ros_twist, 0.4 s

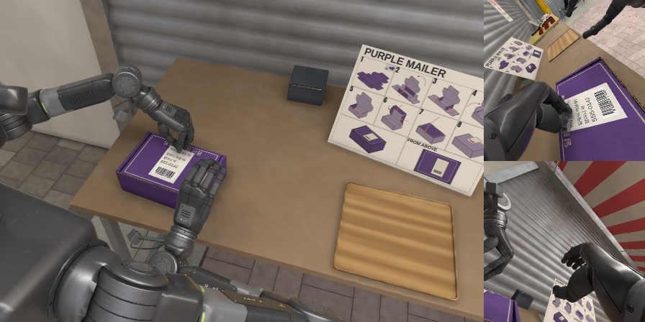R 404 -151 961, 98 -1 -18, 18 -1 98, 50, tips 15 14 124, 21 79 125, 4 80 125, -12 80 122, -27 82 109. L 523 1 878, 0 -7 -100, -18 98 -7, 0, tips 12 -42 121, 23 -48 125, 3 -51 126, -13 -51 122, -28 -53 109. Base. Camera -108 -457 1651, 62 27 -74, 40 -92 1

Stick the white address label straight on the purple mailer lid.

right_twist: {linear: {x: -0.002, y: 0.000, z: 0.001}, angular: {x: 0.00, y: 0.00, z: 0.00}}
right_gripper: {position: 0.050}
right_thumb: {thumb_x: 0.000, thumb_y: 0.000, thumb_z: 0.000}
right_index: {index_x: 0.000, index_y: 0.000, index_z: 0.000}
right_middle: {middle_x: 0.000, middle_y: 0.000, middle_z: 0.000}
right_ring: {ring_x: 0.000, ring_y: 0.000, ring_z: 0.000}
right_little: {little_x: 0.000, little_y: 0.000, little_z: 0.000}
left_twist: {linear: {x: -0.001, y: 0.000, z: -0.010}, angular: {x: 0.00, y: 0.00, z: 0.00}}
left_gripper: {position: 0.000}
left_thumb: {thumb_x: 0.000, thumb_y: 0.000, thumb_z: 0.000}
left_index: {index_x: 0.000, index_y: 0.000, index_z: 0.000}
left_middle: {middle_x: 0.000, middle_y: 0.000, middle_z: 0.000}
left_ring: {ring_x: 0.000, ring_y: 0.000, ring_z: 0.000}
left_little: {little_x: 0.000, little_y: 0.000, little_z: 0.000}
cmd_vel: {linear: {x: 0.000, y: 0.000}, angular: {z: 0.000}}
